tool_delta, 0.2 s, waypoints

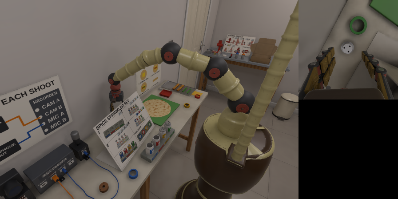R -219 744 951, 0 100 0, 100 0 0, 66. Base. Camera 1695, 1 55 84, 100 -1 0

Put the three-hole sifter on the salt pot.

R500500528501500499500 B500501500
